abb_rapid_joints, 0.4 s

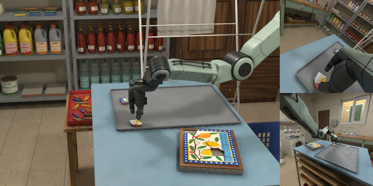R joints -46 47 55 -37 -95 85, 658 425 59, 6 7 -100, 74 -68 0, 22, tips 19 28 149, 20 84 150, 8 52 90, -13 49 80. Torso joints 635. Base. Camera 53 1732 758, 38 -84 -39, -91 -41 1
MoveAbsJ [-46.1,47.0,55.2,-37.0,-94.9,84.6], vmax, fine, tool0;
g_MoveTo 21.7;
Set_thumb [19.2,27.5,148.9];
Set_index [19.7,84.5,150.4];
Set_middle [7.9,52.1,89.9];
Set_ring [-13.2,48.5,79.8];
Set_torso [634.8];
Set_base [0.0,0.0,0.0];

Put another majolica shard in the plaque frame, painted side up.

MoveAbsJ [-46.2,46.8,53.5,-37.2,-93.5,85.7], vmax, fine, tool0;
g_MoveTo 21.9;
Set_thumb [19.3,27.6,148.9];
Set_index [19.5,84.7,150.4];
Set_middle [8.0,52.2,89.4];
Set_ring [-13.2,48.5,79.9];
